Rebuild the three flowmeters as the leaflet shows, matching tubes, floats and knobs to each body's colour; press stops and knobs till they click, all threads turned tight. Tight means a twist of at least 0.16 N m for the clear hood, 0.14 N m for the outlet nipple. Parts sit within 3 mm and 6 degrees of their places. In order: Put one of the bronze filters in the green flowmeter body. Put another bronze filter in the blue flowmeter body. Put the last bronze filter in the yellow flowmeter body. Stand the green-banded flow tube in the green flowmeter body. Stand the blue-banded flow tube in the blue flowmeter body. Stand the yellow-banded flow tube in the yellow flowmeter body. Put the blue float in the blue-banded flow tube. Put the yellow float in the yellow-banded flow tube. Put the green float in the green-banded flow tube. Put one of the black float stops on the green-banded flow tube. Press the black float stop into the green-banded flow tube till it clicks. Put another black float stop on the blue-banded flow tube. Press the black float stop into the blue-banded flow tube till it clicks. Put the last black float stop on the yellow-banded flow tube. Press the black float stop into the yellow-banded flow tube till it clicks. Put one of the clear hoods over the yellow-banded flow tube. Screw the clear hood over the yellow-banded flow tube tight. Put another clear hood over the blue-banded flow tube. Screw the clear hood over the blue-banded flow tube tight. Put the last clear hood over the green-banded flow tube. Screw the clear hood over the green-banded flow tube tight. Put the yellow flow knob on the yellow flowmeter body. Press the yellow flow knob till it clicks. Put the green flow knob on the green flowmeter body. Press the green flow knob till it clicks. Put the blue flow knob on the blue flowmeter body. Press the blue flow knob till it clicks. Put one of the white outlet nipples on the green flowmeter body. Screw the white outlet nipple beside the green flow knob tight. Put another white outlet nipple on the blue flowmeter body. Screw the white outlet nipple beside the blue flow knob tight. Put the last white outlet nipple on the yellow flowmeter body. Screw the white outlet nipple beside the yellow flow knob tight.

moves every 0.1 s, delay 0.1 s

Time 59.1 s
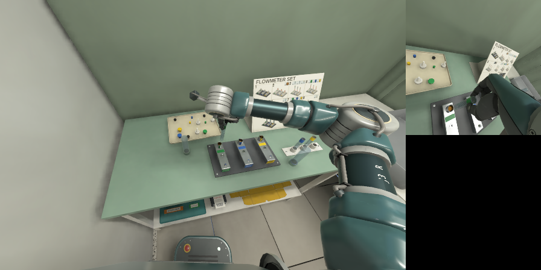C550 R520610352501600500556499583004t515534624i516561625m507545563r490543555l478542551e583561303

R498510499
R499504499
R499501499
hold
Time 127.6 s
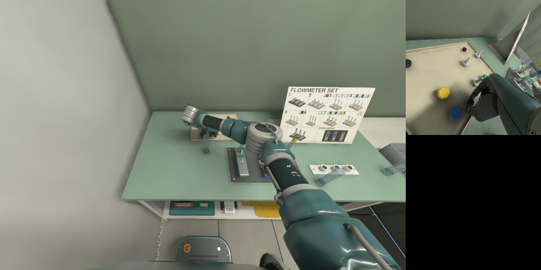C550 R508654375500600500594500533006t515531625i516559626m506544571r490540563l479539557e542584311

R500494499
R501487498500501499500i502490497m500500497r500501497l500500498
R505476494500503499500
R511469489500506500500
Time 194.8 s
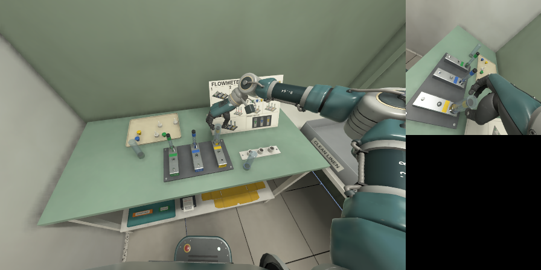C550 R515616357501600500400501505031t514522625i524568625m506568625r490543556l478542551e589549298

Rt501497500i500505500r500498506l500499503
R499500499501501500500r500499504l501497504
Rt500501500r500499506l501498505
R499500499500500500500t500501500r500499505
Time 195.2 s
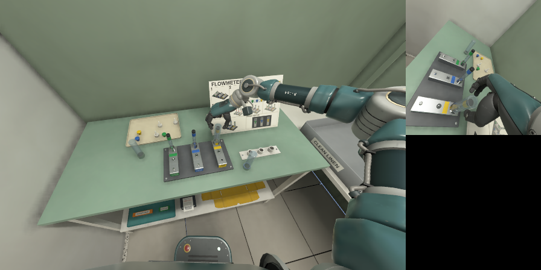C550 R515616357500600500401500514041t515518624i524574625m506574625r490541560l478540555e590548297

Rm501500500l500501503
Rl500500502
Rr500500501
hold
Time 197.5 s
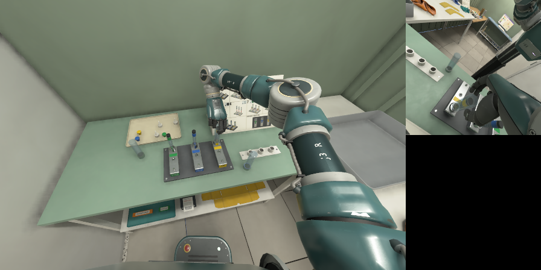C550 R515616357499600500534500406040t515519624i524574625m507574625r490540566l478539560e549552315

R500499498500444499500
R500499498500445499500
R500499499500445500500
R499500499500445499500
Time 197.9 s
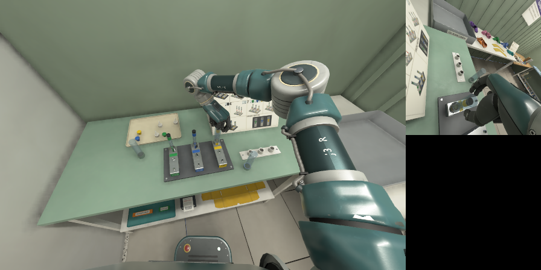C550 R516616357500600500591500459040t515519624i524574625m507574625r490540566l478539560e549543314

R499500499499445499500e520480492
R498500498499445500500e528484490
R499499498500445500500
R499499498500446500500
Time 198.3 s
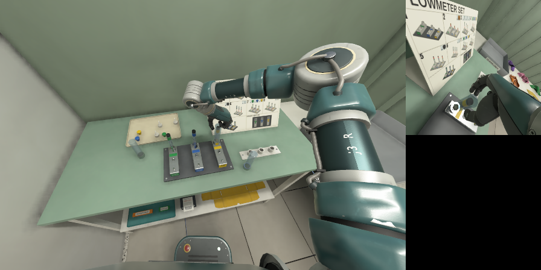C550 R515616358501600500593500536040t515519624i524574625m507574625r490540566l478539560e558535311

R499499499500446500500
R499499499499445500500
R499500499499445501500t500502500i500498500m500497500
R499500499500445501500t500505500i500496500m500495500
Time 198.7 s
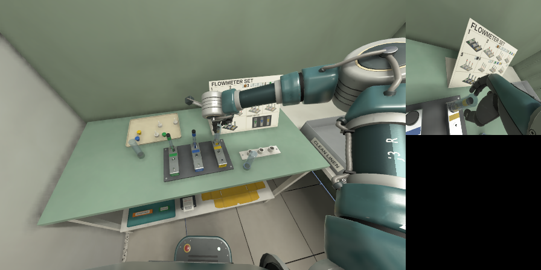C550 R515616357501600500541500591040t515519624i524574625m507574625r490540566l478539560e574532304

R499500499500447501500i500495500e536502477
R499500499500460501500t500504500i500496500m500495500
R499500500501475501500t500504500i500496500m499500500e514505491
R498501500500488501500i499500500m500501500
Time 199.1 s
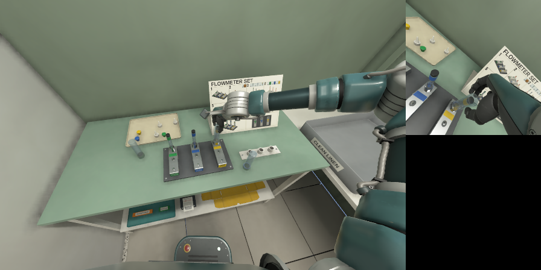C550 R515616357501600500471501596031t515524624i524570625m507569625r490540566l478539560e587533296

Rt500504500i500501500
Rt500501500
Rt500504499i500497499m500497499l501500499
R500499500500504500500t501510497i499493499m500494498r500500497l501500497e503507500
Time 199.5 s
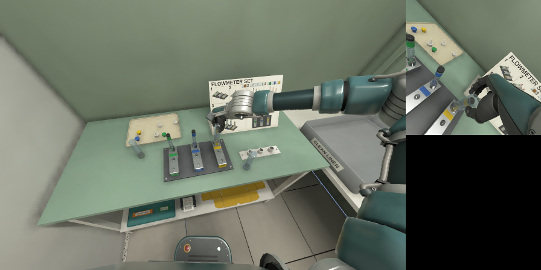C550 R515617357501600500461500592029t515526624i524570625m507570625r490540566l478539560e589534295

R499500499500522500500t501515496i499492499m499492498e498514506
R499500499500543500500r500500497l501500497
R499500499501555499500i499493498m499492498r500500497l501501497
R499499500501557499500
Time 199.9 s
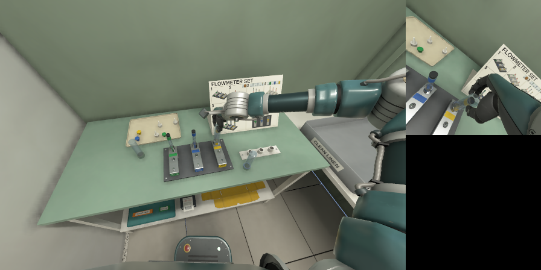C550 R515616357500600499490501599025t515528624i524567625m506569625r490540563l479539557e587537298

R500499500501557499500i499493498r500500497l500500498
R500499499500557499500t502514496r500500497l500500498
R500499499500557499500e454504520
R500499499500557499500
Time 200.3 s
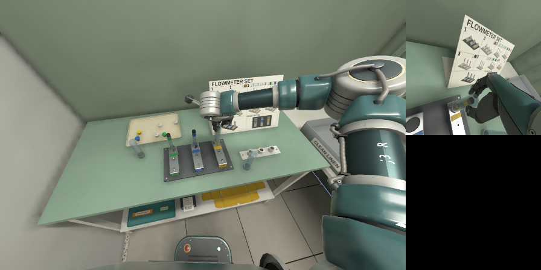C550 R515616358500600500565500576024t515528624i524567625m506568625r490540560l479539554e571539308

R501499498500557499500r500501498l500501498e461508513
R501499498500557500500
R500499498501557499500e470514508
R500499498500557499500m501495498r499501499l500501499e471510506
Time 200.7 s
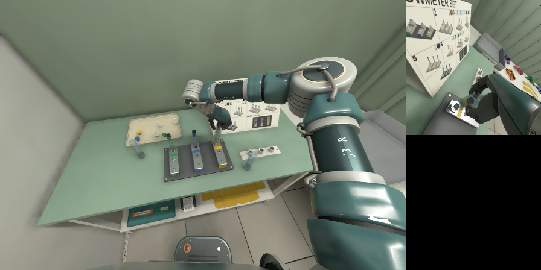C550 R515617357500600500600500506024t515527624i524567625m506567625r490541557l479541552e556542313

R500499498500557500500
R500498498501557500500
R500498498501556500500t500515496r500502499
R500499498500556500500
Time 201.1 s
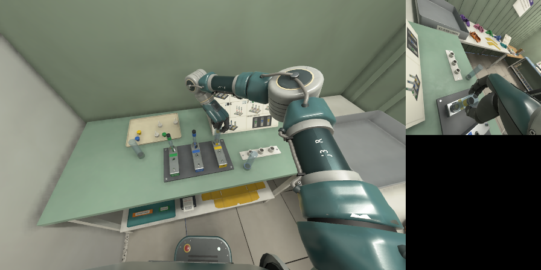C550 R515617357501600500573500431024t515527624i524566625m507567625r490541556l478541551e547548315

R500498498500557501500e510510499
R499498497501557501500
R499498497501557500500
R499498497501557500500
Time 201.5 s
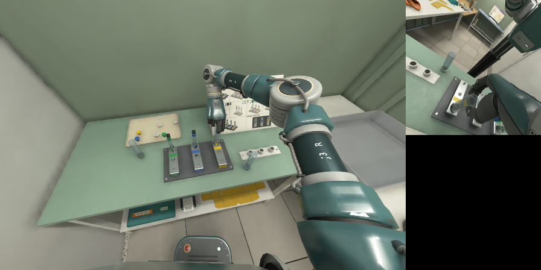C550 R515617357501600500501500400024t514527624i524566625m507567625r490543556l478542551e552552314

R499498498501557501500t503516496
R498498498501557501500
R498498498501557501500
R498498498501557501500t503512497i499496499m500495498
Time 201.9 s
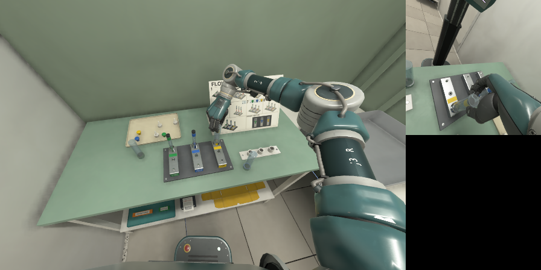C550 R515617357502600499429501430024t513527624i524566625m507568625r490543556l478542551e570552309

R498498498502557501500t501504500i500499500m500498500
R498498498502554501500t500499500i500501500m500501500
R498498498502535501500t500499500i500501500m500501500
R498498499501514501500t501499500i500502500m500502500
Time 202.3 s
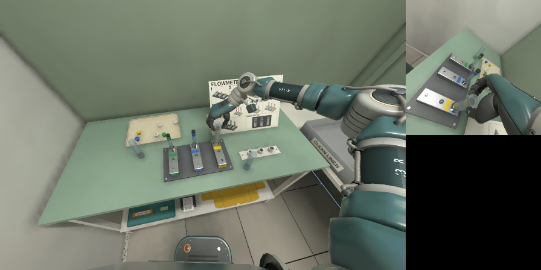C550 R515617357501600499400501502026t512526625i524566625m507568625r490543556l478542551e588547299

Rt501498500i500503500m500502500
Rt501494500i500506500m500505500r500499501l500499501
Rt502494499r500499502l501497503
R499499498501488500500t502496500r500498506l500499504
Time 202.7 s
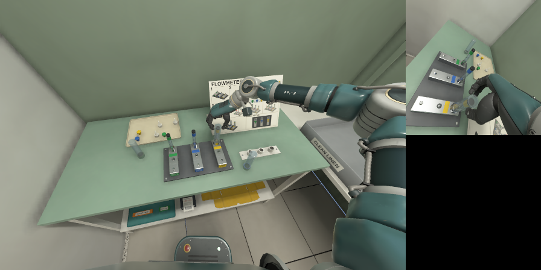C550 R515616357500600499401500514033t513522625i524570625m507572625r490543556l478541551e590546297

R500500499501468500500t501499500i500502500r500499504l500499503
R499500500500451500500r500497504l500500506
R498500500499445500500t500501500r500498503
R497499499500444500500r500499503
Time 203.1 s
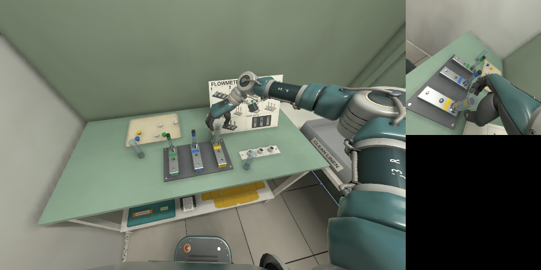C550 R515617358500600500403501476040t515519624i524574625m507574625r490540561l478539556e583551303

R498499498500444499500
R499499498500444499500r500500502l501500501
R499499498500444499500r500501502
R500500499500444499500
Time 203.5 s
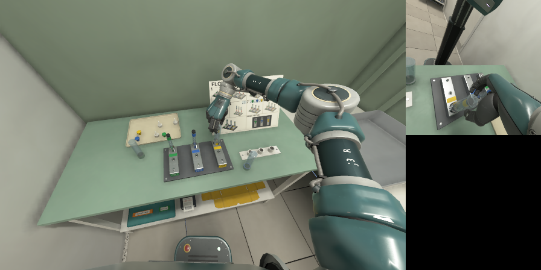C550 R515616357500600501449500414040t515519624i524574625m507574625r490539564l478539559e564554312

R500500499500444499500
R500499499500444498500
R499499498500444498500e477485502
R499499498500444498500e484477500
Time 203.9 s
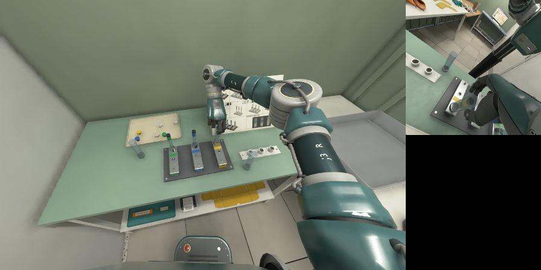C550 R515617357499600500525500403040t515519624i524574625m507574625r490540566l479539560e550553315

R500499499500445499500
R500499499500445499500
R500500499500445499500e508479496
R500500499500445499500
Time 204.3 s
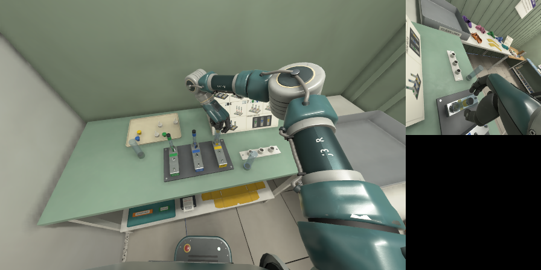C550 R516616357500600500586500450040t515519624i524574625m507574625r490540566l479539560e548544315

R499499499500445500500
R499499498499445500500
R499499498499445500500e534489489
R499500499500445500500
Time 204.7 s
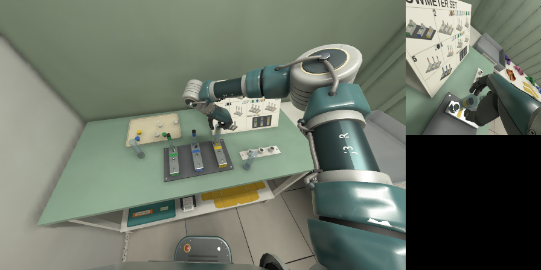C550 R516616357500600500597500526040t515519624i524574625m507574625r490540566l479539560e556535312

R499500499500445500500
R499499499500445500500
R498499498500445500500
R498499499500445501500t500505500i500496500m500495500e542499477
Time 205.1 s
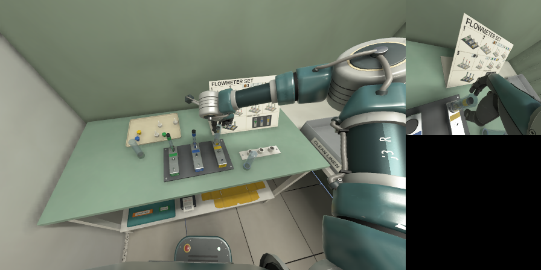C550 R515616357501600500549500587040t515519624i524574625m507574625r490540566l479539560e572532305

R499500499499445501500
R500499500500453501500t500505500i500496500m500495500
R500500500500467501500t500504500i500496500e522511487
R499500500500482501500t500504500i500496500m499500500
